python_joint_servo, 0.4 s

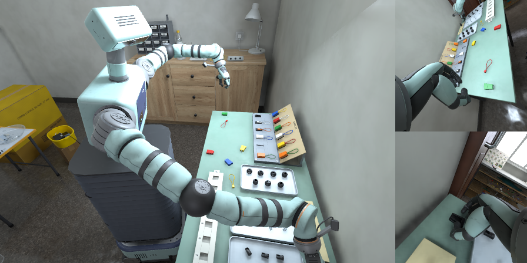R joints 66 54 -65 44 66 -85 154, 631 -551 5, 34 -12 -93, -26 -97 3, 15, tips 14 20 91, 14 59 91, 5 36 62. L joints 49 87 -37 95 137 -72 -26, 503 357 161, 0 0 -100, -50 87 0, 7, tips 14 -25 91, 15 -54 92, 5 -36 62. Torso joints 203. Base. Camera 326 -705 688, 0 79 -62, 100 -5 -6
right.servo_j([1.147, 0.938, -1.143, 0.768, 1.149, -1.482, 2.687])
right.gripper.move(0.015)
right.move_thumb(0.014, 0.020, 0.091)
right.move_index(0.014, 0.059, 0.091)
right.move_middle(0.005, 0.036, 0.062)
left.servo_j([0.857, 1.526, -0.654, 1.665, 2.390, -1.263, -0.458])
left.gripper.move(0.007)
left.move_thumb(0.014, -0.025, 0.091)
left.move_index(0.015, -0.054, 0.092)
left.move_middle(0.005, -0.036, 0.062)
torso.move(0.203)
base.move(0.000, 0.000, 0.000)

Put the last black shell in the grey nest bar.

right.gripper.move(0.006)
right.move_thumb(0.015, 0.025, 0.090)
right.move_index(0.015, 0.051, 0.091)
left.move_thumb(0.014, -0.025, 0.090)
left.move_index(0.014, -0.054, 0.091)
left.move_middle(0.005, -0.037, 0.061)
